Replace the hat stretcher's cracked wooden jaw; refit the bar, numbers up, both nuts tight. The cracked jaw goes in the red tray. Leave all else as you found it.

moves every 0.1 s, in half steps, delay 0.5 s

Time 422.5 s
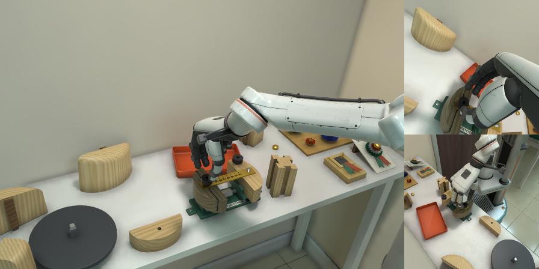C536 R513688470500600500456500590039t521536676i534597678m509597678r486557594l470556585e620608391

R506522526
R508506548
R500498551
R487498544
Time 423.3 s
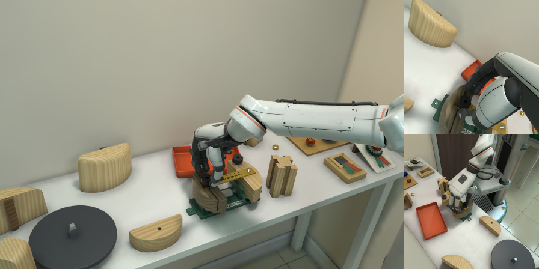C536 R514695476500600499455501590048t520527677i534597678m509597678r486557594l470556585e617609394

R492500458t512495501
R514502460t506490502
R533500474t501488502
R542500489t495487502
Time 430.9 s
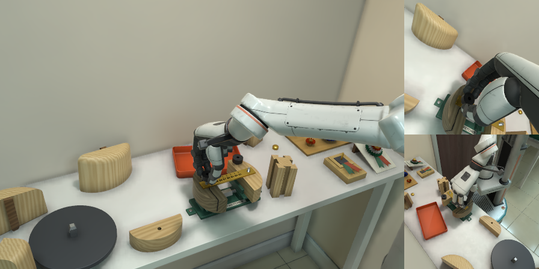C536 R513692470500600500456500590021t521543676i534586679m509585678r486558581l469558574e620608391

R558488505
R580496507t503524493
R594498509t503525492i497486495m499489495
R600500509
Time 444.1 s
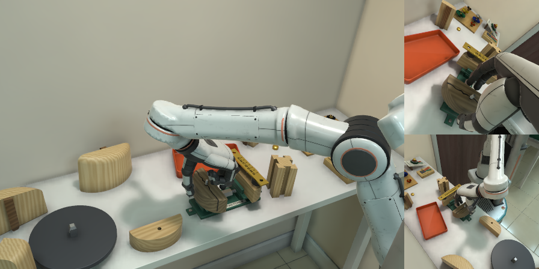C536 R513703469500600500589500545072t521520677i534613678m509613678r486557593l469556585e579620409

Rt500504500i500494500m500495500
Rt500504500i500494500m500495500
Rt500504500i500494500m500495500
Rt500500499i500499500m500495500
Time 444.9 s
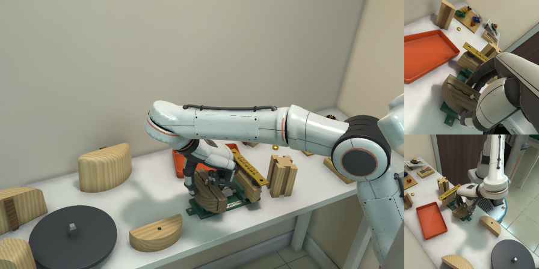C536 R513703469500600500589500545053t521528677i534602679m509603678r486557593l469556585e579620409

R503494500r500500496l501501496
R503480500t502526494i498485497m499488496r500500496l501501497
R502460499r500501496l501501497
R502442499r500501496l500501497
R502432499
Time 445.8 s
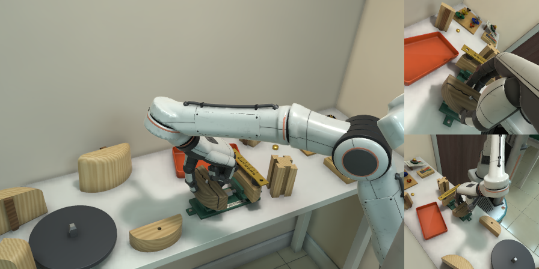C536 R513697469500600500589500545050t521530676i534601678m508601678r486558586l470558577e580620409

R505468545500472500500r500502498
R506488555502464499500
R507502559502462499500
R507506559501462502500
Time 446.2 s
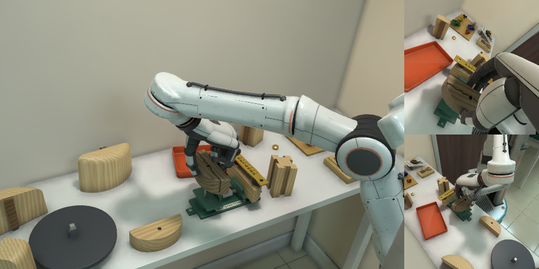C536 R513682470499600500589500546050t521530676i534601678m508601678r486558582l469559574e581619409

R506508562501462502500
R507506559501462502500
R507508559504460502500
R507508559504462502500
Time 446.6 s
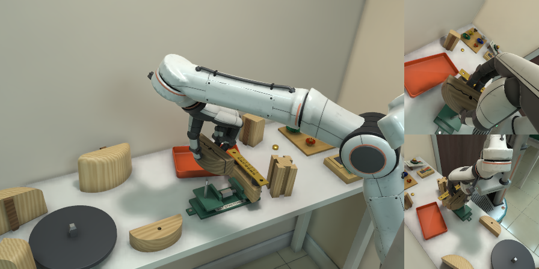C536 R514677480501600500576500565050t521530676i534601678m508601678r486560580l469559573e585618410

R505508560503462503500
R506508562503462503500
R507510559503462503500
R507516559503462503500
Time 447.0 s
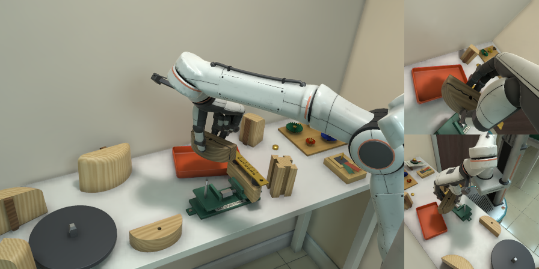C536 R515680493501600499555501584050t521530676i534601678m508601678r486560580l469559572e590616410

R506530555503466503500
R505544545503470503500
R504556530503480503500
R504560517504490502500
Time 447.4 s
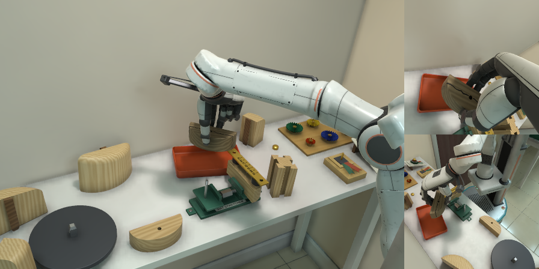C536 R516682507501600499529501596050t521530676i534601678m508601678r486560580l469559572e594615412

R501552504504496502500
R500542500501498502500
R502520499
R503506497
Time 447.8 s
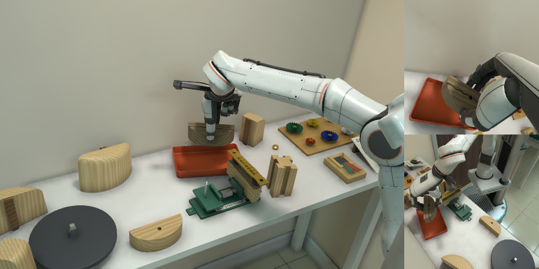C536 R516690518501600499504501600050t521530676i534601678m508601678r486560580l469559572e595615415

hold
hold
hold
hold
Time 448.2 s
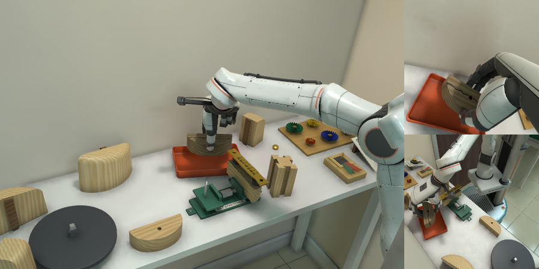C536 R516701520500600500501500600050t521530676i534601678m508601678r486560580l469559572e595616416

hold
R500496497
Rt501526495r499501499
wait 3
R502500499
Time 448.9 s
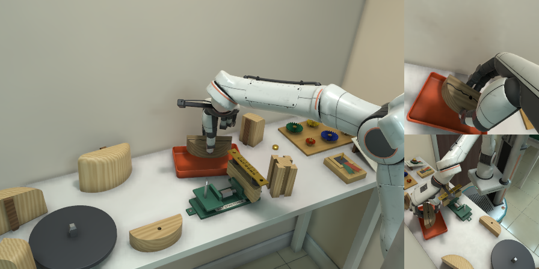C536 R516701519500600500501500600050t521530676i534601678m508601678r486560580l469559572e595616416

R502504499
R502506499
R502506499
R503508497
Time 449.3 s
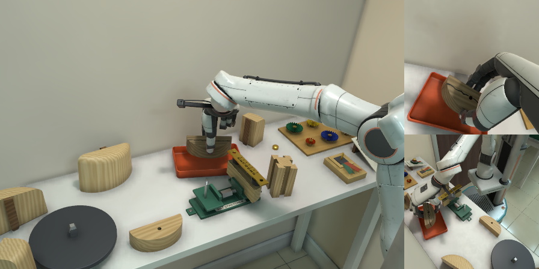C536 R516701519500600500501500600050t520530677i534601678m508601678r485560579l469560572e595616416

R503508497
R502506499
R502506499
R502508499
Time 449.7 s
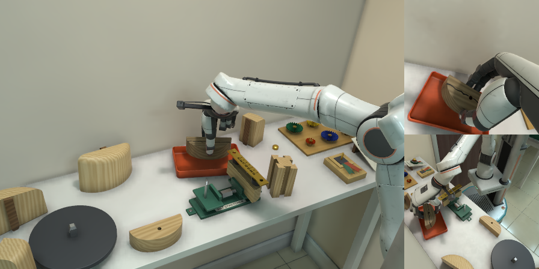C536 R516703519500600500501500600050t520530677i534601678m508601678r485560579l469560572e594616416

R502508499
R502508499
R502506499
R502506499
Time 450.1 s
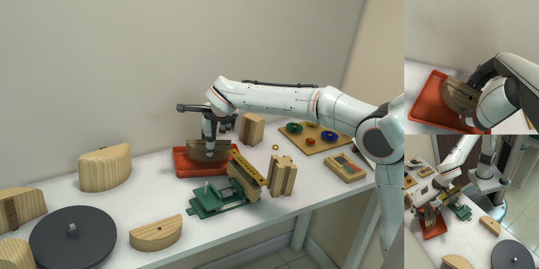C536 R516705519500600500501500600050t520530677i534601678m508601678r485560579l469560572e594616417

R502508499
R502508499
R502508499
R502508499t503526494m500489497
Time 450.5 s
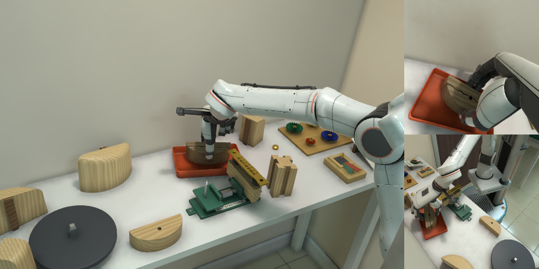C536 R516708519500600500501500600050t520530677i534601678m508601678r485560579l469560572e593617417

R502508499
R502506499
R502506499
R502506499
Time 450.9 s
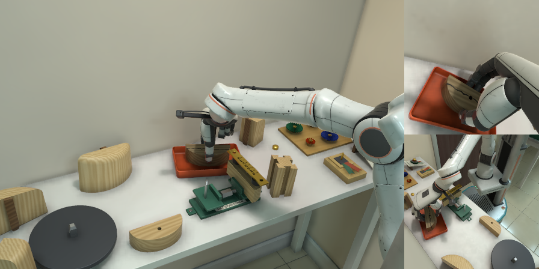C536 R516710519500600500501500600050t520530677i534601678m508601678r485560579l469560572e593617418

R502496499
hold
hold
hold
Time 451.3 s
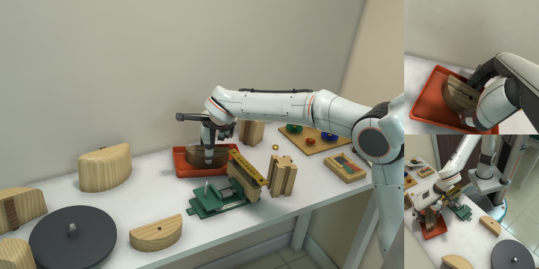C536 R516712520500600500501500600050t520530677i534601678m509602678r485560579l469560572e593617418

hold
hold
R503498497t503519496i499489497m500491497
Rt501507499i500496499m500497499
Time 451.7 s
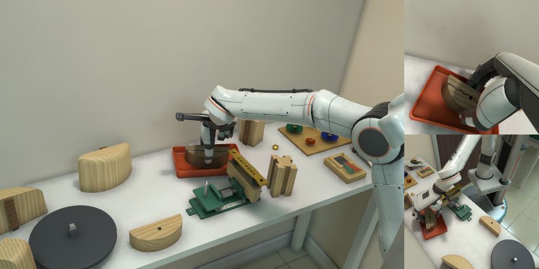C536 R516712520500600500501500600050t520530677i534601678m509602678r485560579l469560572e593617418

Rt500499500i500501500m500501500l500500501
Ri500501500l500500501
Rt500499500i500502500m500502500l501500500
Rt500498500i500502500m500502500l501500500
Rt500495500i500507500m500506500r500499502l501499501
Ri500506500m500505500l500499502
Rt501498500i500503500m500503500r500498509l501498504
Rr500498506l501497508
R502494499r500499504l501499505
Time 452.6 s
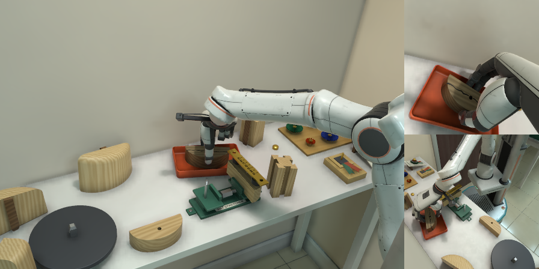C536 R516712519500600500501500600055t520527677i534604678m509604678r485561579l469560573e593617418

R502480499r501498505l500500504
R500460497l501500502
R501436494r500499504l501500502
R497418487500498500500r500500502l501500502
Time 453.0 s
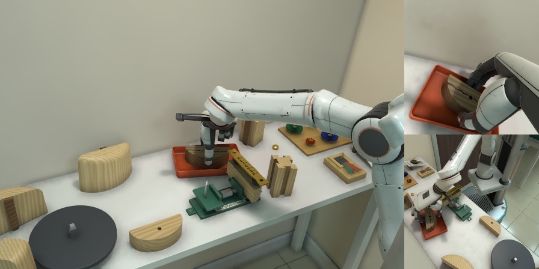C536 R516712519500600500501500600064t521524677i534609678m509609678r485558587l469557578e593617418

R489414465500494500500r500501502l500500502
R479426442500490500500t500498500i500502500m500502500r500501502l500499502
R471454423500486500500t500496500i500504500m500504500
R465480410499484498500
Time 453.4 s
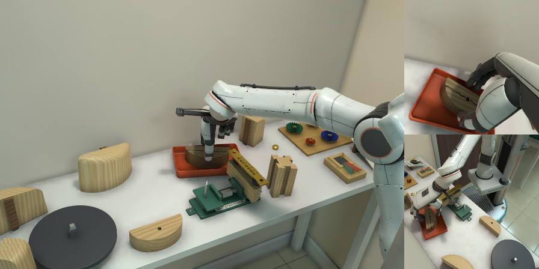C536 R516704519500600500501500600064t521524677i534609678m509609678r486556591l470556582e594616417

R465494402499484498500
R465498402498484501500
R465498402498482501500
R462500402497482500500
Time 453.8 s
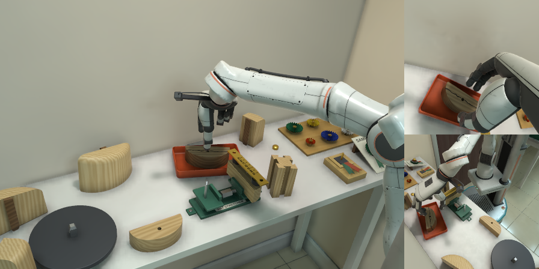C536 R511689508500600501494499600067t521522677i534611678m509611678r486557594l470556585e598613410

R462500402497482500500
R463500404497484500500
R462500402498484501500
R462500399498482501500
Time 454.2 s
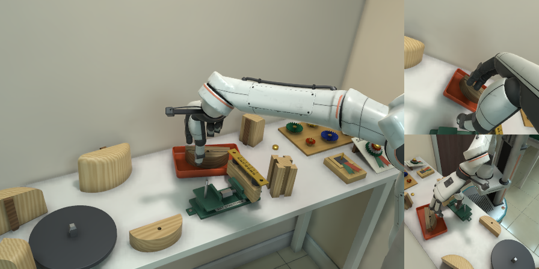C536 R503688488500600501482499598071t521520677i534612678m509613678r486557594l469556585e602611402

R464500405497482500500
R464502405497482500500
R465512412497484500500
R470524421497486503500
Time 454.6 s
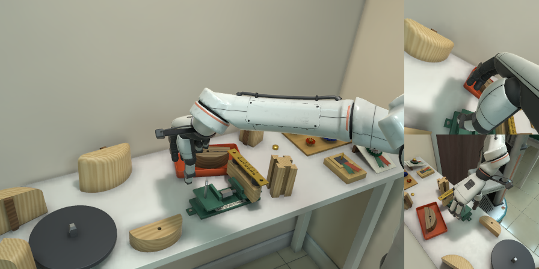C536 R494688466500600501470499595071t521520677i534612678m509613678r486557594l469556585e605610398

R479540445497490503500
R488550466498494501500
R496550485
R499538496
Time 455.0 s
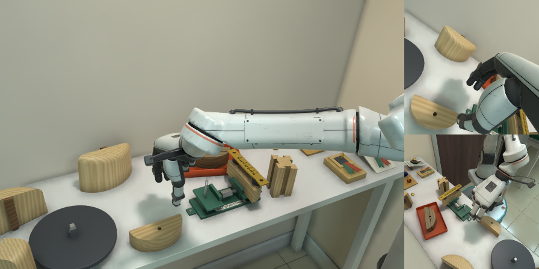C536 R486689446501600501458499591071t521520677i534612678m509613678r486557594l469556585e605610395

R502520499
hold
hold
hold
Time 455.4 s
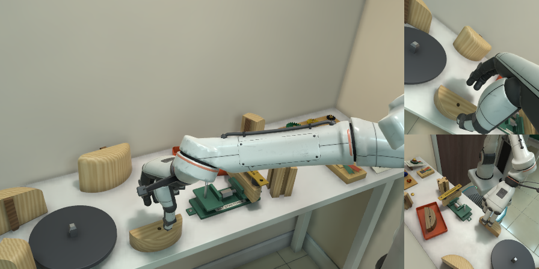C536 R483699438500600501454499589071t521520677i534612678m509613678r486557594l469556585e602610394

hold
hold
hold
R503498503
hold
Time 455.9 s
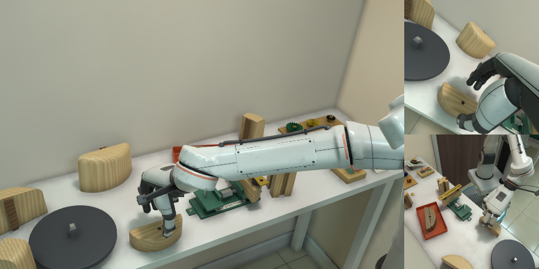C536 R483702437500600500454499589071t521520677i534612678m509613678r486557594l469556585e602610394

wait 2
R502514499
R503530500
R503542500499500498500
R503544500
R504542499498498501500
R506532501
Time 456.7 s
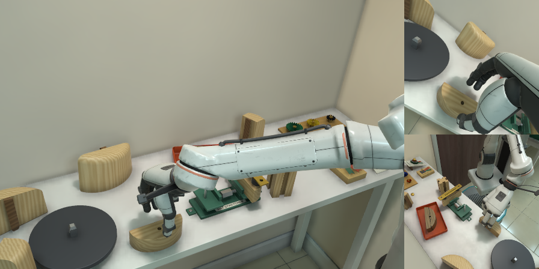C536 R483702438500600501454499589071t521520677i534613678m509613678r486557594l469556585e602610394

R504516502
hold
hold
Rt500504500i500497500m500497500
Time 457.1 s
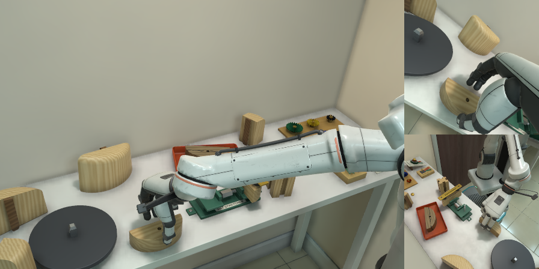C536 R483711438501600500453501588071t521520677i534613678m509613678r486557594l469556585e599611395

Rt500506500i500494500m500494500
Rt500506500
Rt500505500i500494500m500494500
Rt500504500i500494500m500494500
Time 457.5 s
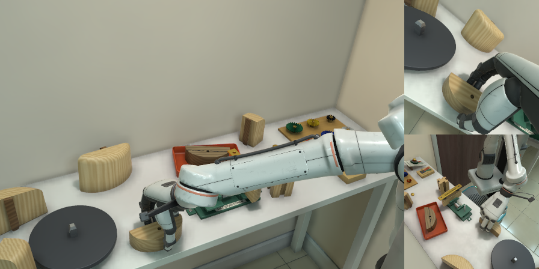C536 R484715438500600499453500588071t521520677i534613678m509613678r486557594l469556585e599611395

Rt500504500i500494500m500494500
Rt500504500i500494500m500494500
Rt500504499i499497499m500498499
Rt501514497i499493498m500494497r500501496l501500497
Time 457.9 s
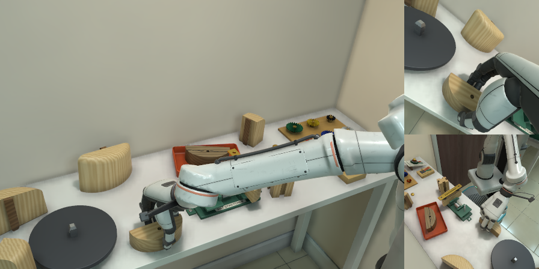C536 R484714438500600500453500588058t521526677i534606678m509606678r486557594l469556585e599611395

Rt502524495i498490497m500491496r500500496l501501496
R502494499t502526495i499488498m499489497r500500496
R502480499i499487498m499488497r500500496l501501496
R500462500r500500496
R501442502i498486497r500500496l501501497
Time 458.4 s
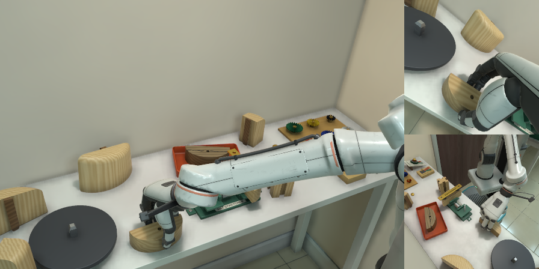C536 R484714438500600499453500588052t521528677i534601678m509602678r486557594l470556585e599611395

R503428500t502525494r499501496l500501497
R503412500
R503404500500502500500r499501496l500501497
R506404508500510500500
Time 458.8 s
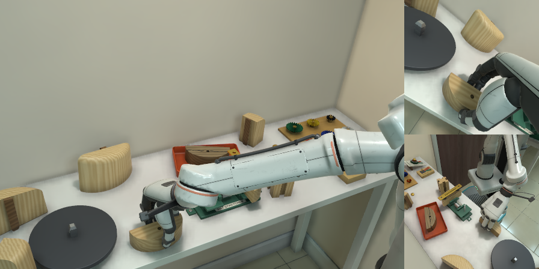C536 R484712438500600499453500588050t521530677i534601678m509601678r486557588l470557579e600611395

R514416514499520498500r500501497l500501497
R519440521499528498500
R523464525502532499500t501525494r500502498
R524480527502536499500
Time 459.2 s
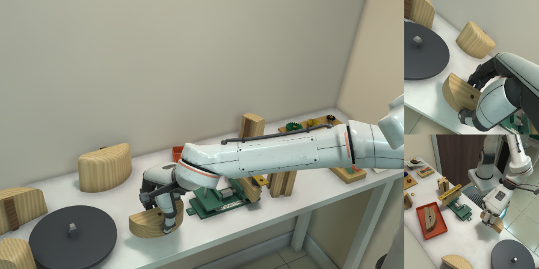C536 R484696438500600500453500588050t521530677i533601678m509601678r486558584l470558576e605610394

R526488525500538500500
R526496525499538498500
R524498527500536497500
R524500527500536497500
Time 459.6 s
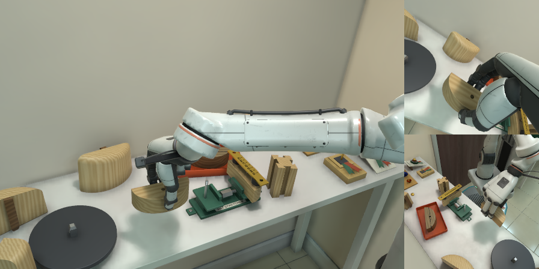C536 R486681441500600499468501595050t521530677i533601678m509601678r486559580l469559573e604610394

R526500525502538499500
R524500527502538499500
R524502527500538497500
R525502528499536498500
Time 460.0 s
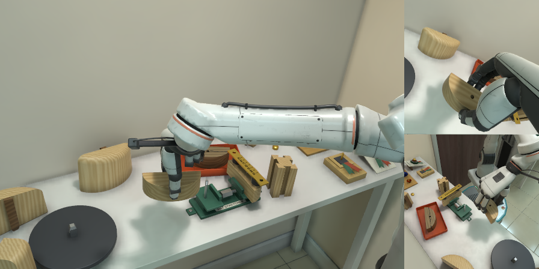C536 R492679446499600499495501600050t521530677i533601678m509601678r486560580l469559572e600611395

R526502525500536500500
R526500525502538499500
R524500527500538497500
R524500527500536497500
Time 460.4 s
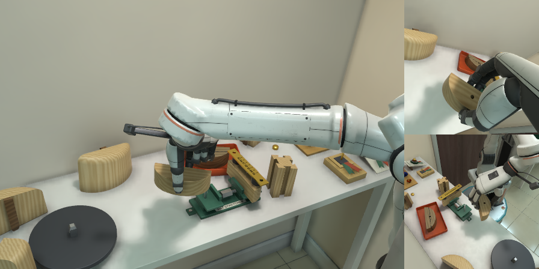C536 R496679452499600500522501598050t521530677i533601678m509601678r486560580l469559572e595612397

R526500525502536499500
R526500525500536500500
R526500525499536498500
R526502525499536498500
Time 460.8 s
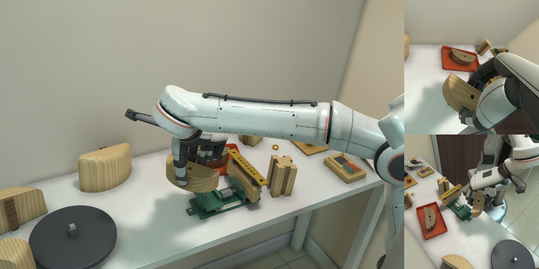C536 R502679457499600499548501588050t521530677i533601678m509601678r486560580l469559572e590614400

R524504527502536499500
R524512524502534499500
R522520521499530498500
R514526514499520498500
